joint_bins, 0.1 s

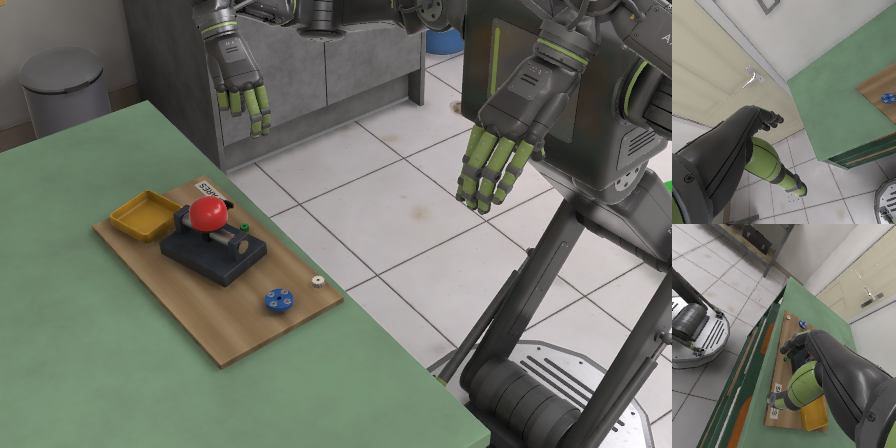R joints 6 64 21 108 -75 103 128, 336 -383 969, 0 0 -100, 26 97 0, 66, tips 15 7 125, 23 88 126, 6 88 126, -10 40 66, -21 39 60. L joints 124 54 -76 122 95 -100 68, 377 188 1184, 0 0 -100, -100 0 0, 96, tips 15 12 123, 21 -106 124, 4 -106 125, -13 -107 122, -28 -104 102. Torso joints 382. Base. Camera 1082 761 1847, -48 -60 -63, -76 65 -3

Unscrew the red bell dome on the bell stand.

156 127 98 122 125 124 132 177 128 128 128 128 128 128 128 128 128 128 128 128 128 128 128 128 128 128 128 128 128 128 255 128 128 128 128 128 128 128 128 128 128 128 128 128 128 128 128 128 128 128
